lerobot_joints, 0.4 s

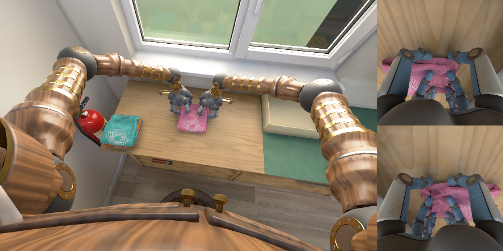R joints 20 69 -114 71 82 -53 -78, 704 -10 865, 0 16 -99, -70 70 11, 60, tips 0 -40 179, 40 0 179, 0 40 179, -39 0 179. L joints 31 75 -123 77 87 -48 -86, 703 143 866, 0 -15 -99, 71 69 -11, 60, tips 0 40 179, 40 0 179, 0 -40 179, -40 0 179. Torso joints 550. Base. Camera 104 11 1775, 46 7 -88, 15 -99 0
{"right_j1.pos": 19.7, "right_j2.pos": 69.3, "right_j3.pos": -114.3, "right_j4.pos": 71.2, "right_j5.pos": 81.5, "right_j6.pos": -53.4, "right_j7.pos": -78.0, "right_grip.pos": 31, "right_thumb_x.pos": 0.0, "right_thumb_y.pos": -39.7, "right_thumb_z.pos": 178.8, "right_index_x.pos": 39.7, "right_index_y.pos": -0.1, "right_index_z.pos": 178.9, "right_middle_x.pos": 0.1, "right_middle_y.pos": 39.7, "right_middle_z.pos": 178.9, "right_ring_x.pos": -39.5, "right_ring_y.pos": -0.1, "right_ring_z.pos": 178.7, "left_j1.pos": 30.7, "left_j2.pos": 75.1, "left_j3.pos": -123.0, "left_j4.pos": 76.8, "left_j5.pos": 87.5, "left_j6.pos": -48.3, "left_j7.pos": -86.2, "left_grip.pos": 31, "left_thumb_x.pos": 0.0, "left_thumb_y.pos": 40.1, "left_thumb_z.pos": 178.9, "left_index_x.pos": 40.0, "left_index_y.pos": 0.2, "left_index_z.pos": 179.2, "left_middle_x.pos": 0.0, "left_middle_y.pos": -39.6, "left_middle_z.pos": 179.0, "left_ring_x.pos": -39.5, "left_ring_y.pos": 0.0, "left_ring_z.pos": 178.6, "t1.pos": 550.2, "forward.pos": 0.0, "left.pos": 0.0, "turn_left.pos": 0.0}

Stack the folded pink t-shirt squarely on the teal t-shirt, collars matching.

{"right_j1.pos": 19.5, "right_j2.pos": 69.1, "right_j3.pos": -114.3, "right_j4.pos": 70.8, "right_j5.pos": 81.4, "right_j6.pos": -53.2, "right_j7.pos": -78.1, "right_grip.pos": 30, "right_thumb_x.pos": 0.0, "right_thumb_y.pos": -38.2, "right_thumb_z.pos": 178.8, "right_index_x.pos": 38.3, "right_index_y.pos": -0.1, "right_index_z.pos": 178.9, "right_middle_x.pos": 0.1, "right_middle_y.pos": 38.7, "right_middle_z.pos": 178.8, "right_ring_x.pos": -38.5, "right_ring_y.pos": -0.1, "right_ring_z.pos": 178.6, "left_j1.pos": 30.6, "left_j2.pos": 74.9, "left_j3.pos": -123.2, "left_j4.pos": 76.4, "left_j5.pos": 87.5, "left_j6.pos": -48.0, "left_j7.pos": -86.3, "left_grip.pos": 30, "left_thumb_x.pos": 0.0, "left_thumb_y.pos": 38.5, "left_thumb_z.pos": 178.8, "left_index_x.pos": 38.6, "left_index_y.pos": 0.2, "left_index_z.pos": 179.2, "left_middle_x.pos": 0.0, "left_middle_y.pos": -38.1, "left_middle_z.pos": 178.9, "left_ring_x.pos": -39.3, "left_ring_y.pos": 0.0, "left_ring_z.pos": 178.5, "t1.pos": 550.1, "forward.pos": 0.0, "left.pos": 0.1, "turn_left.pos": 0.0}
